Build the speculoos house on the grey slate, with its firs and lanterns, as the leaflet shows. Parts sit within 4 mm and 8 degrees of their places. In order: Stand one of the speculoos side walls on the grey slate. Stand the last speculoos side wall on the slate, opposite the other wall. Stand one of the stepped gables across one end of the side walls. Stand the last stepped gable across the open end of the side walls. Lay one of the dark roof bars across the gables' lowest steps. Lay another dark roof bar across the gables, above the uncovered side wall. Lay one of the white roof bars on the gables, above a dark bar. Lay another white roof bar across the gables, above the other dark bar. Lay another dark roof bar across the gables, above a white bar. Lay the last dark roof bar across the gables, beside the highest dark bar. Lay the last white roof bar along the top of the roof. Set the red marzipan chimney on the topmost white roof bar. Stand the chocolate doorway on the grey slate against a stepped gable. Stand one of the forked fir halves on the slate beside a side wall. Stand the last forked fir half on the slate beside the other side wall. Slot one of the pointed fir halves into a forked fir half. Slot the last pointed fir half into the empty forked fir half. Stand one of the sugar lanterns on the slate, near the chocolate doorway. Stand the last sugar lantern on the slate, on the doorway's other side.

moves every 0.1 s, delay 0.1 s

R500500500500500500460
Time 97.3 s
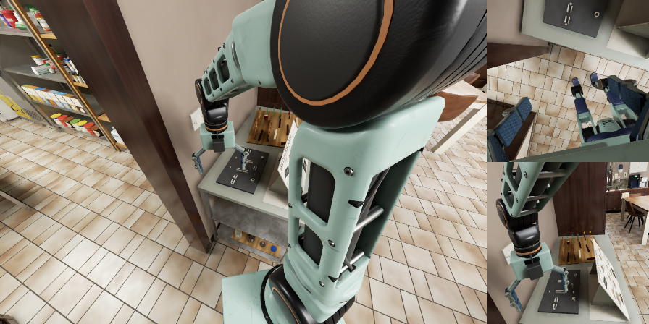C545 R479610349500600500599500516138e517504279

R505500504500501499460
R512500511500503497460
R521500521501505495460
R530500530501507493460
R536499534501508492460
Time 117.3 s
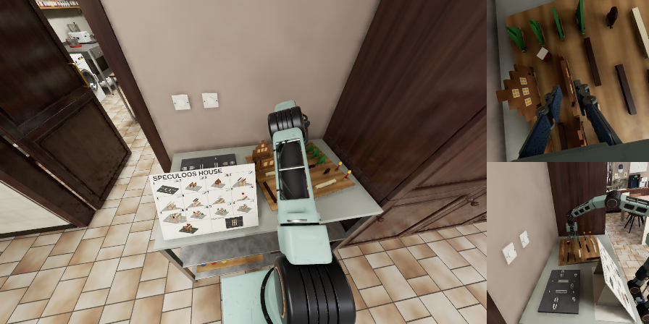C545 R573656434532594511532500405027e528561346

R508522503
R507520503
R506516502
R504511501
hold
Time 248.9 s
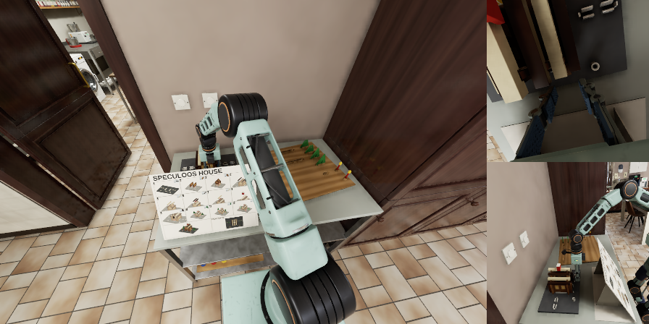C545 R461666396499600503598500518051e497546333

R552499510504498501500e533487502
R551499516504498501500
R549499521503498501500
R546500526503498500500
R545500529504498500500
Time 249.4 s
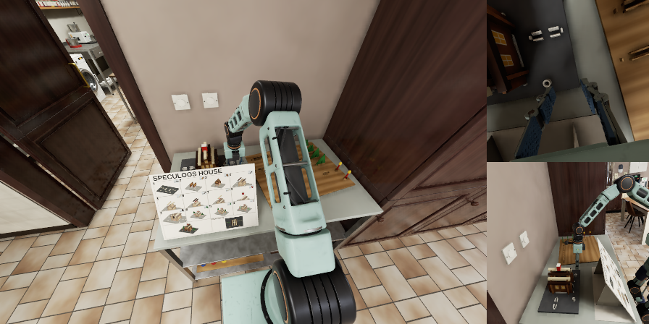C545 R489665404497600509598501522053e514540334

R543499531504498501500
R542499532503498501500
R540499533503499501500
R536499533504499500500
R527500525503499500500
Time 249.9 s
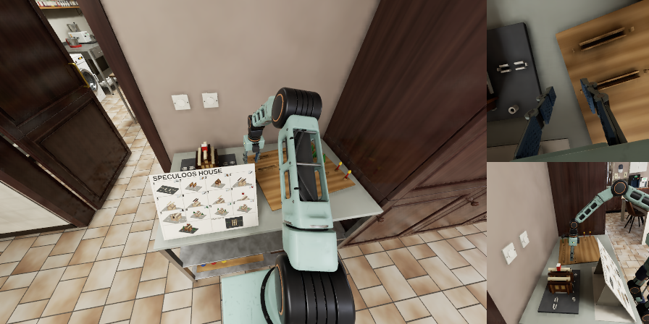C545 R512665422495599515597501525053e528546339

R517500516502499500500
R508500508
R502500503501500500500
hold
hold
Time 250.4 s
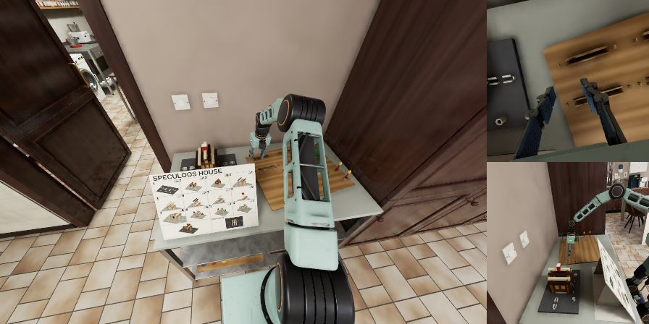C545 R518665428495598517596501526053e533551341

hold
B500498500
B500493500
B500488500
B501483500
B501479500
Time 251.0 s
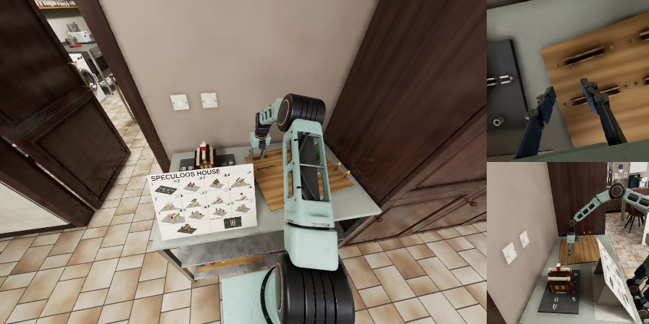C545 R518665428495598518596500526053e533551341

B501475500
B500471500
B500468501
B501466501
B501464500
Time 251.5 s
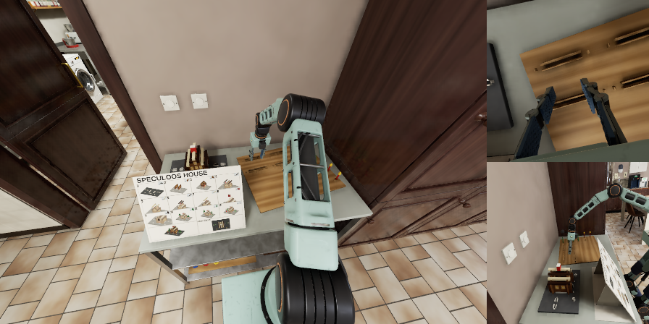C545 R518665428495598518596500526053e533551341

B501464500
B501463500
B501463500
B501464500
B501466501
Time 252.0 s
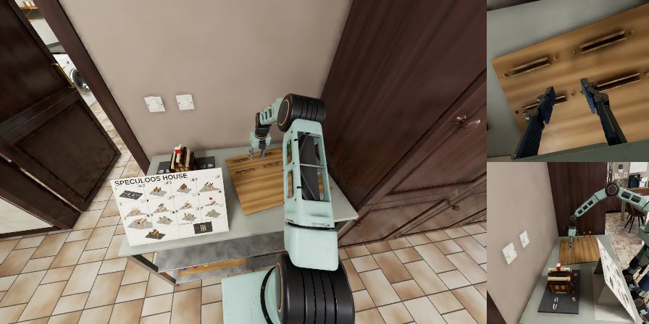C545 R518665428495598518596500526053e533551341

B501468501
B500471500
B500475500
B500479500
B501483500
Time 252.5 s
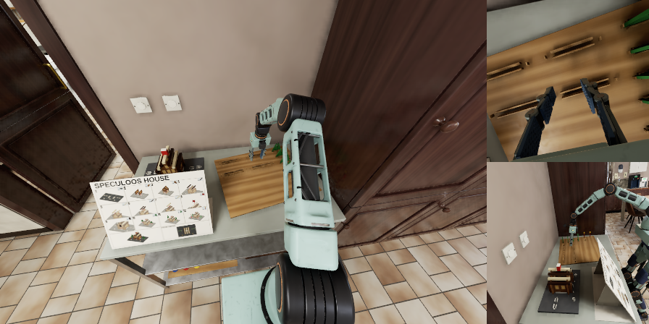C545 R518665428495598518596501526053e533551341

B501487500
B500492500
hold
hold
hold
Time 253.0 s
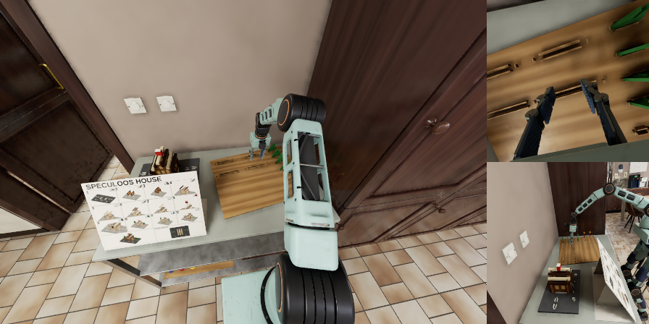C545 R518665428495598518596501526053e533551341

hold
hold
R508499504
R517497508501499500500
R528495513
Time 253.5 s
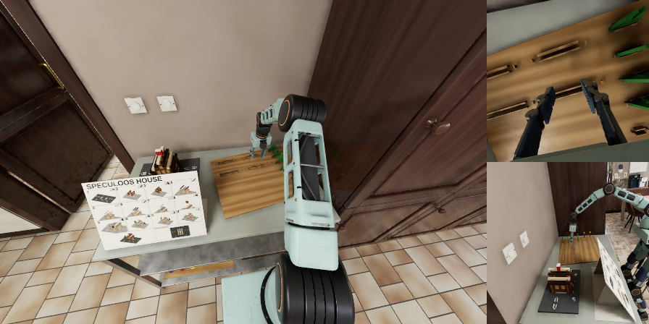C545 R520665429495598518596500527053e534551341

R537493517501499501500
R541494519502498501500
R543494520502498500500
R542494520502498500500
R541494520502498500500
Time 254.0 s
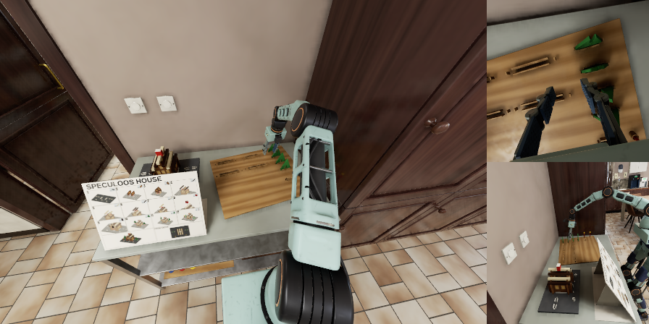C545 R540661439493598520596500530053e544558343

R534498517
R523501513501499500500
R513504508
R506504505501500500500
R502503503
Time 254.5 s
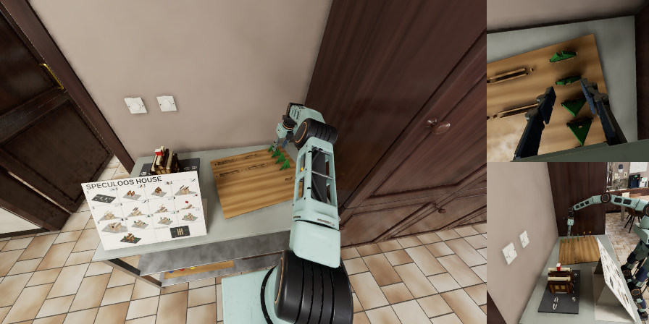C545 R554661446492597521595501532053e550571346

hold
hold
hold
R498506501501500500500
R497513503
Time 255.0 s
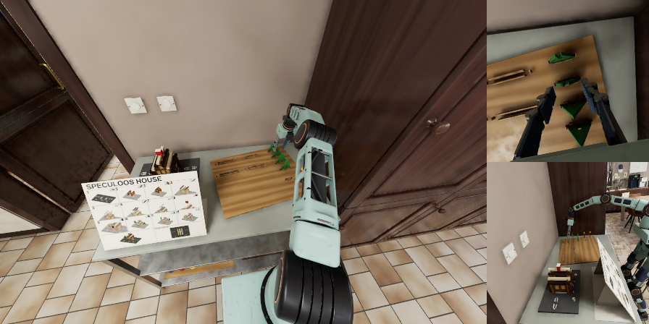C545 R554662446492597522595500532053e550572346

R498517503
R498516504
R499512503
R499508502
R500504501
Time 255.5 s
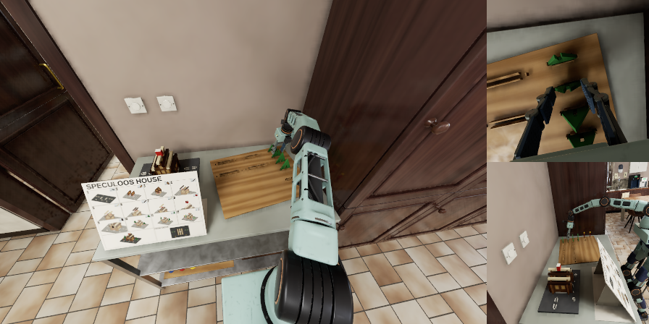C545 R553669448492597522595500532053e549578348

hold
hold
R500500500500500500482
hold
hold
hold
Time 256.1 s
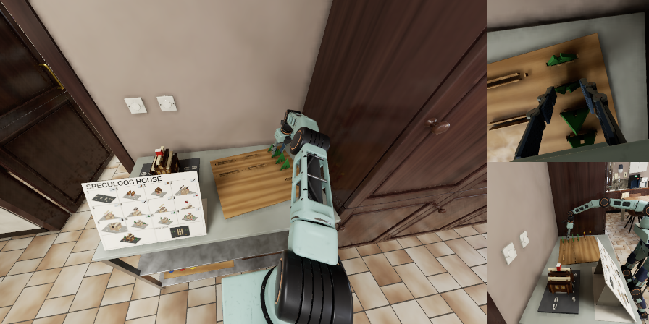C545 R553670448492597523595500532045e549579348

hold
hold
R500500500500500500495
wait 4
R500491500
R496483499
R480483495
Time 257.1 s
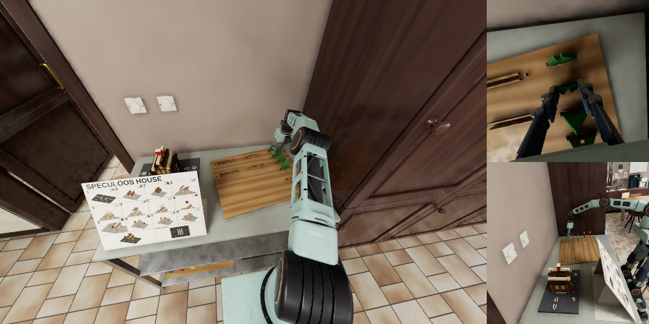C545 R553669448492597523595500532038e549578348

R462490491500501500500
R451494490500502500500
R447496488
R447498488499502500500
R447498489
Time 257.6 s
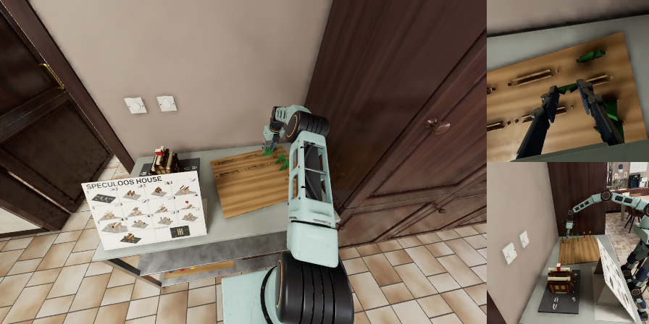C545 R533663444493597523595500530038e541563346

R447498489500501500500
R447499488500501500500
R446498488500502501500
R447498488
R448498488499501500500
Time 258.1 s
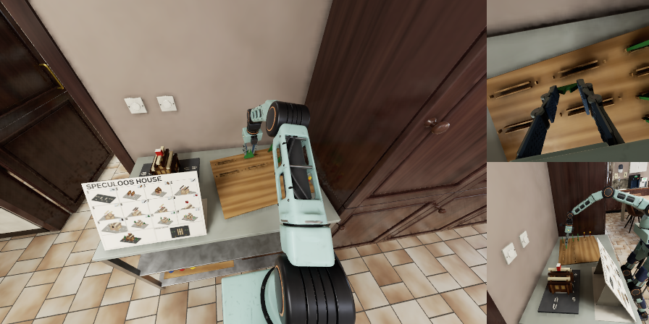C545 R504663437493597523596500527037e525556344

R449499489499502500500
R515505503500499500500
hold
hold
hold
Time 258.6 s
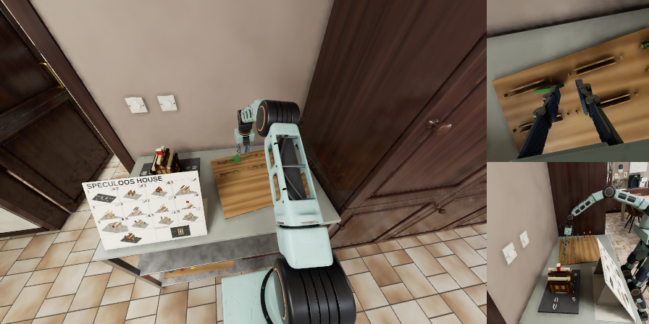C545 R498662436494597524597500526034e519554343

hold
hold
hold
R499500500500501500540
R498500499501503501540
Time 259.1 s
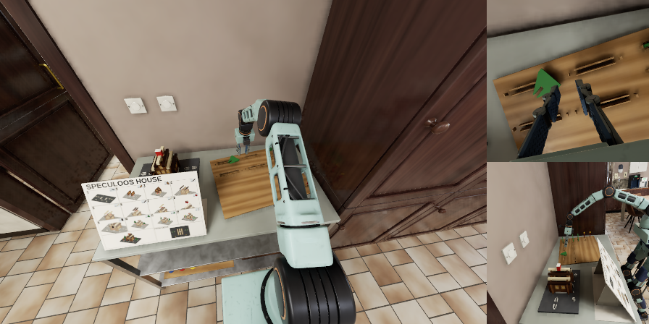C545 R497662436494597524596500526034e520554343

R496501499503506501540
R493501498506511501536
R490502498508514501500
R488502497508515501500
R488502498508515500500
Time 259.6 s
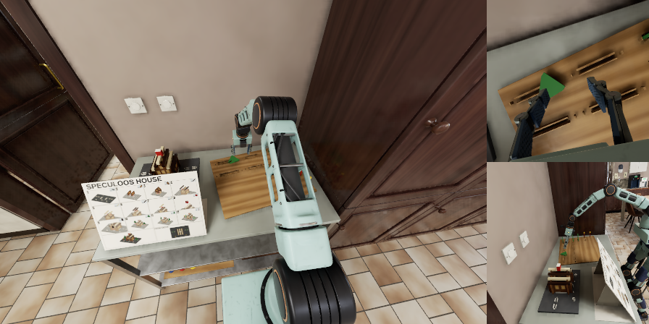C545 R494663435496595532599500512080e515550340

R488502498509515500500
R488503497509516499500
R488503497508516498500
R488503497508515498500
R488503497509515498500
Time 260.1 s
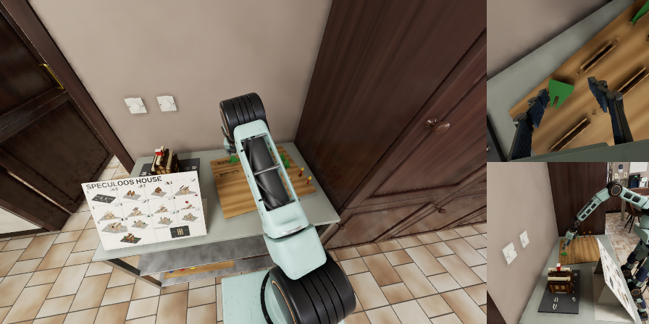C545 R488664434508589546598500482080e495548333

R489503497509515497500
R487503497508516496500
R487504498508516496500
R488504498508515496500
R489505498507515495500
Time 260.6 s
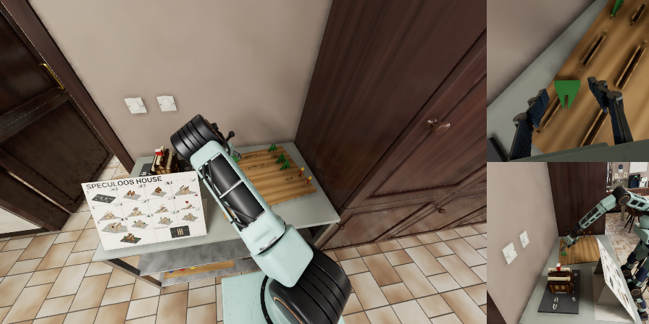C545 R482666432527580554589501455080e471559323

R491505498506513495500
R493505499505510496500
R497504501504507498500
R499504502502504499500
R500503501501501499500
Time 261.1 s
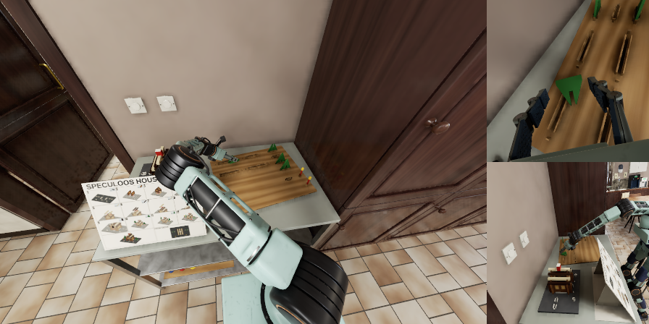C545 R478668432544572554577501437080e460575318

hold
R500500500
hold
hold
hold
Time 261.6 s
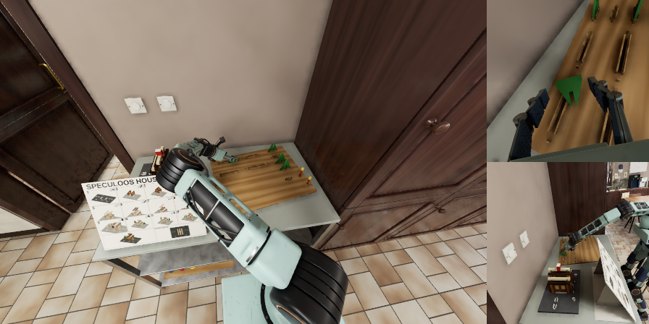C545 R478669432545571555577501436080e459576318

R504504503
R507508507499499499500
R510512510
R511514511
R509513510
R507512509
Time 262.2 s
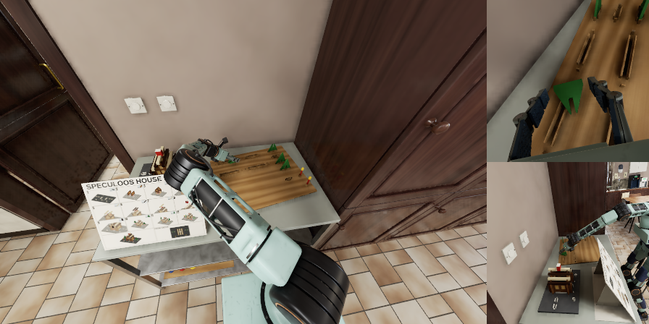C545 R481673436545571554577499436080e462581322

R505508507
R504505504
hold
hold
R500500500500500500479
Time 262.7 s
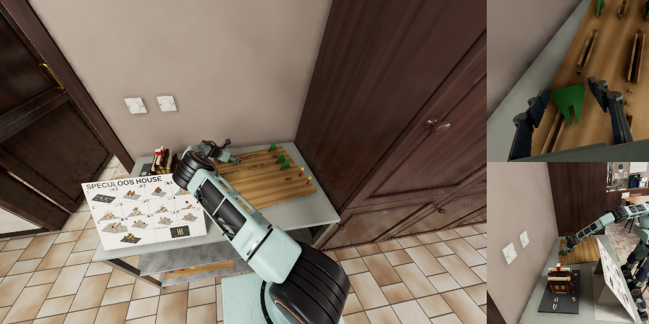C545 R484677439545571554577499436080e464585325

hold
hold
hold
hold
hold
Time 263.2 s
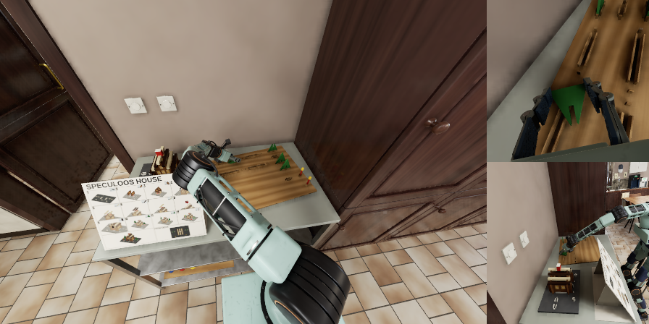C545 R484677439545571554577499436063e464585325

R499500500500500500494
hold
R500500500
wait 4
R500491500
R501483499500501501500
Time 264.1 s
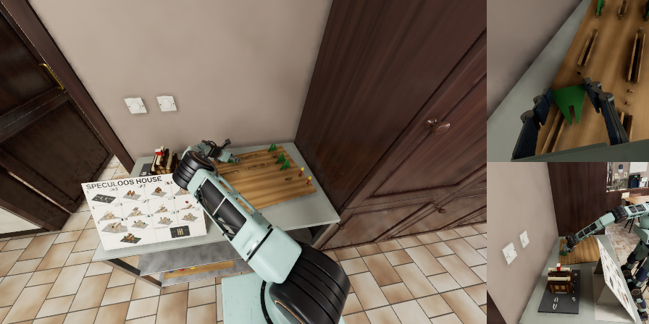C545 R484677439545571554577499436063e464585325

R507482495498505503500
R515489489495509504500
R520495485493512506500
R522498483492515508500
R523500482492516509500
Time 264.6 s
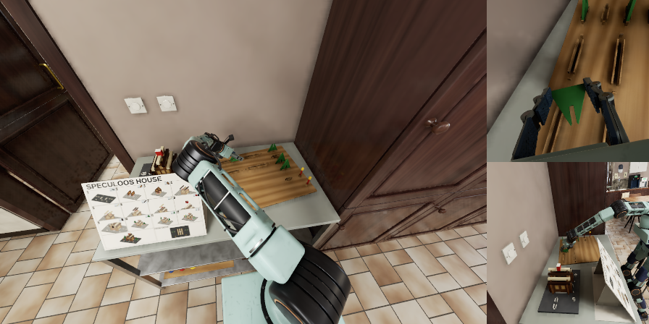C545 R489671435546577545569500428063e467576327

R524500482493515509500
R523500482494515509500
R523500482494516510500
R524501482494516510500
R524500482495515510500
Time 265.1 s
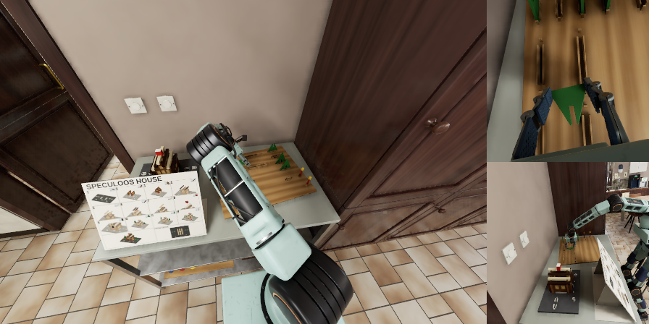C545 R502671425542588521545500411063e478567333

R523500482496515510500
R522500483497515511500
R523500483497515511500
R523500483497515511500
R523500482498515511500
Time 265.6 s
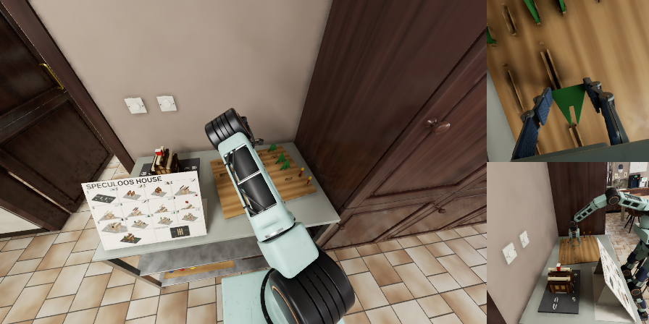C545 R514671415527596505519500402063e490558336

R523500482499515511500
R523500482500515511500
R523499483500515511500
R522499483501515511500
R523500483502515511500
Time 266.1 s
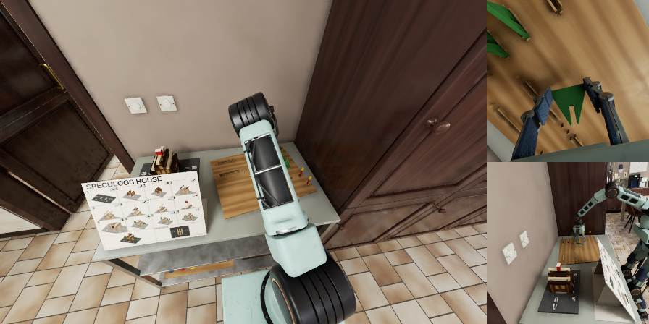C545 R527671406507600499490500401063e505549337

R523500483502515511500
R523500483503515511500
R522500483504515511500
R522499483504515510500
R524499483504515510500
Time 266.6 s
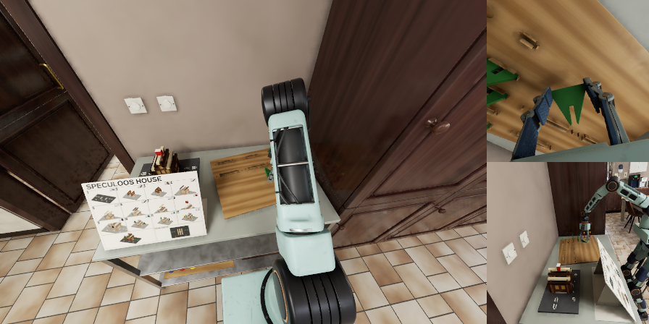C545 R539671397487599506462500408063e523540335

R523499484505515510500
R523500484506515509500
R523499483507515509500
R523500483507515509500
R524500483507515508500
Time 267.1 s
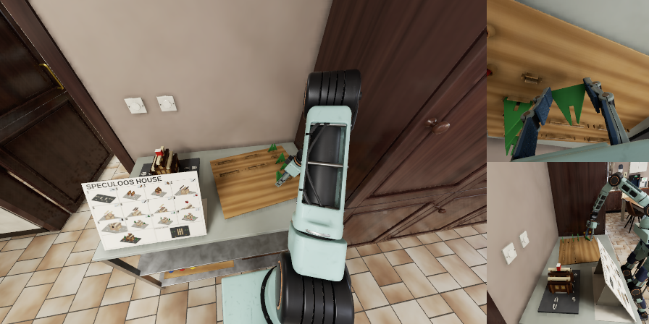C545 R551670387473594522437500422063e543533328

R523499484508514508500
R523499484509515507500
R524500483509515507500
R523500483509515507500
R523501483509515506500
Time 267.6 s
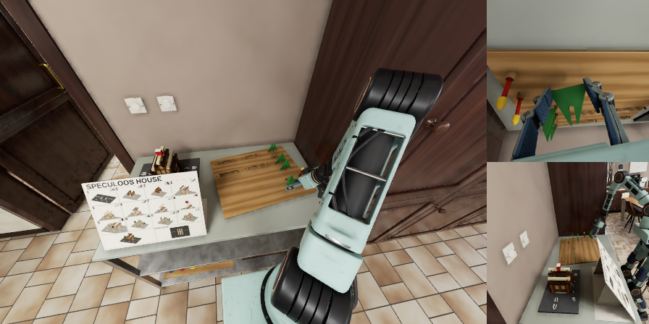C545 R564670379470584544417501444063e564531317

R522502484510514505500
R520503486509512504500
R517504489507510503500
R511506493504507502500
R506506496502504500500
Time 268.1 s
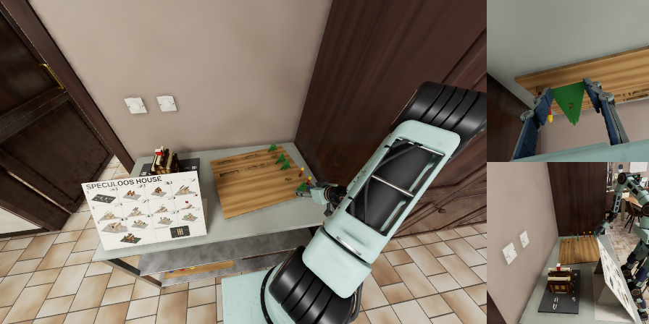C545 R575671371476573564406500466063e578535310

hold
hold
R500500500500500500500
hold
R500501501
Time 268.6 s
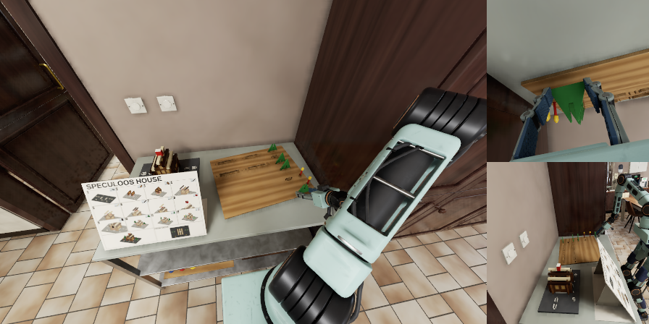C545 R577673370479572566405500469063e579537310

R498506502502500501500
R497511503503499501500
R498512502
R499510501501500500500
R500509500
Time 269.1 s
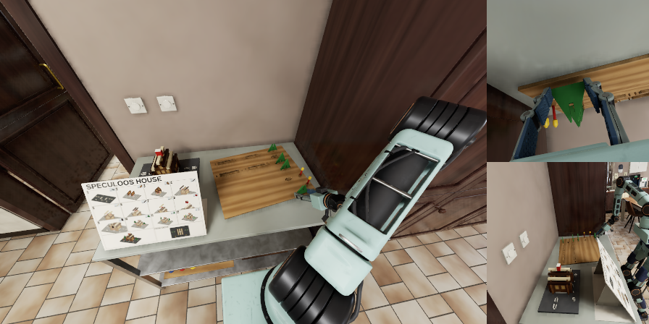C545 R576677371477569568405500468063e582541312

R500508499
hold
R500504500
hold
hold
R500503501499500500515
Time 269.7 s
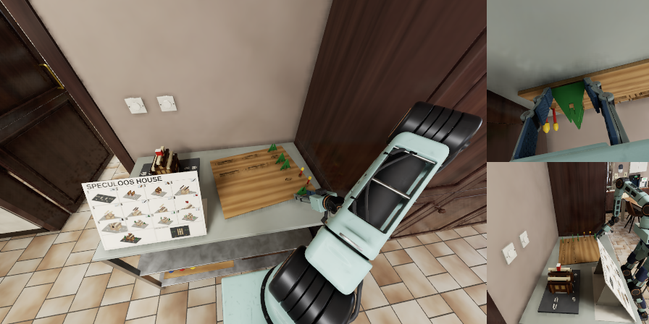C545 R576679371477569569405500468063e584544313

hold
hold
hold
R501497496
R503489489
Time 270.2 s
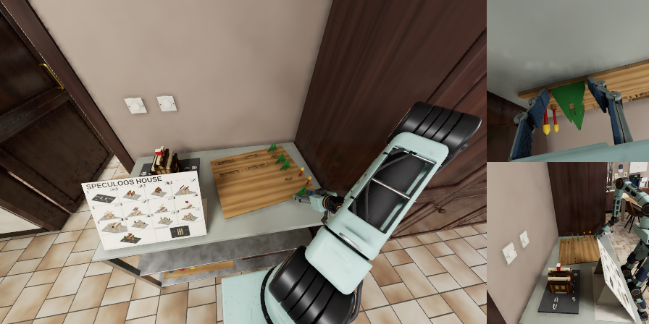C545 R576680371477569568405500468078e584544313

R505481485500499498500
R504477487499497496500
R502475492497493494500
R501473496496490491500
R501469499495488489460
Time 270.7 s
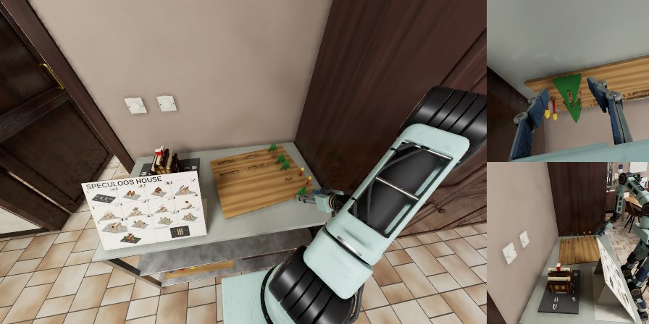C545 R578670364478572566407504464078e579533307

R500468500495487489460
R500467500495486489460
R500468500494485490460
R500468501494485491472
R500468501495485491500
